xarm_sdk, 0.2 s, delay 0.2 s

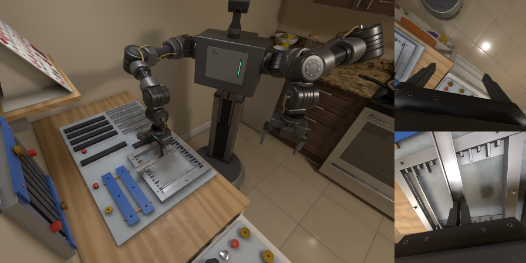R 599 -108 936, 5 11 -99, -42 -90 -12, 4. L 517 345 1119, 0 0 -100, 0 100 0, 110. Base. Camera 1106 262 1621, -69 -28 -66, -41 91 4
right.set_servo_cartesian([598.8, -107.9, 935.7, -173.2, 0.1, -25.1])
right.set_gripper_position(34)
left.set_servo_cartesian([517.4, 345.0, 1119.2, 180.0, -0.1, -180.0])
left.set_gripper_position(850)
base.move(0.0, 0.0, 0.0)

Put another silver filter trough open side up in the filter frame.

right.set_servo_cartesian([590.1, -15.7, 924.7, -171.1, 0.1, -25.0])
right.set_gripper_position(70)
left.set_servo_cartesian([517.4, 345.2, 1119.1, 180.0, 0.0, -180.0])
base.move(0.2, 0.0, 0.0)
